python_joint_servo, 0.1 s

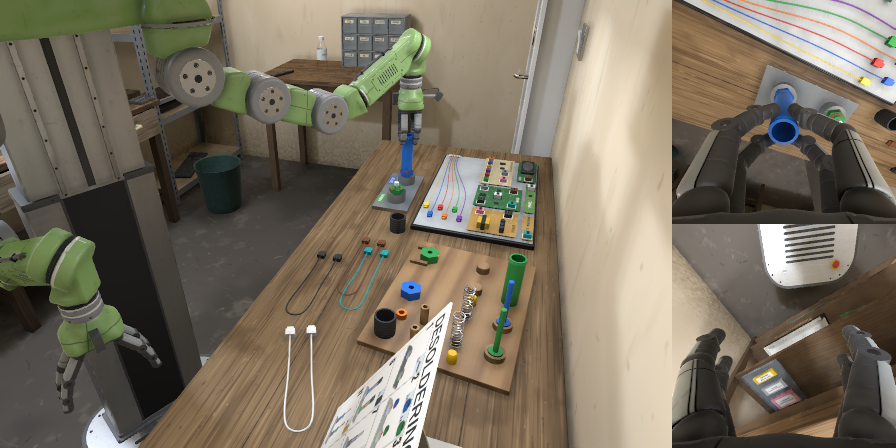R joints -14 -55 56 111 121 147 50, 272 -145 795, 0 0 -100, 9 100 0, 126, tips 18 -74 147, 18 74 147, -18 74 147, -18 -74 147. L joints 80 64 -8 62 106 164 162, 181 789 950, 0 0 -100, 72 -69 0, 7, tips 18 11 146, 18 -12 146, -18 -12 146, -18 11 146. Torso joints 640. Base. Camera 959 -232 1427, -63 58 -51, 69 72 -3
right.servo_j([-0.252, -0.964, 0.985, 1.942, 2.109, 2.568, 0.873])
right.gripper.move(0.126)
right.move_thumb(0.018, -0.074, 0.147)
right.move_index(0.018, 0.074, 0.147)
right.move_middle(-0.018, 0.074, 0.147)
right.move_ring(-0.018, -0.074, 0.147)
left.servo_j([1.403, 1.122, -0.140, 1.086, 1.846, 2.865, 2.819])
left.gripper.move(0.007)
left.move_thumb(0.018, 0.011, 0.146)
left.move_index(0.018, -0.012, 0.146)
left.move_middle(-0.018, -0.012, 0.146)
left.move_ring(-0.018, 0.011, 0.146)
torso.move(0.640)
base.move(0.000, 0.000, 0.000)

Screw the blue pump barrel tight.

left.servo_j([1.404, 1.125, -0.139, 1.080, 1.848, 2.863, 2.794])
left.gripper.move(0.000)
left.move_thumb(0.018, -0.002, 0.139)
left.move_index(0.018, 0.009, 0.136)
left.move_middle(-0.018, 0.008, 0.136)
left.move_ring(-0.018, -0.011, 0.135)
